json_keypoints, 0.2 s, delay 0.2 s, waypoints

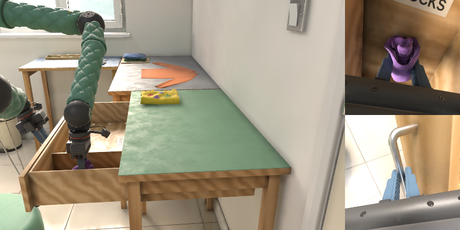R 424 -127 692, 44 0 -90, 90 2 44, 12. L 615 -348 677, 0 -9 -100, 4 -99 9, 31. Base. Camera 856 -1258 1220, 7 93 -35, 100 -7 0
{"right": {"points": [370.9, -127.6, 800.1, 409.4, -127.4, 685.3, 437.9, -126.9, 699.3]}, "left": {"points": [614.8, -337.4, 796.5, 616.0, -373.6, 679.4, 613.9, -323.3, 674.7]}, "base": [0.0, 0.0, 0.000]}

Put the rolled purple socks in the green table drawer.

{"right": {"points": [370.5, -126.8, 798.6, 415.3, -126.4, 686.8, 433.5, -126.2, 695.9]}, "left": {"points": [614.8, -356.1, 783.1, 615.8, -389.7, 665.2, 613.7, -339.7, 661.6]}, "base": [0.7, -0.8, 0.000]}
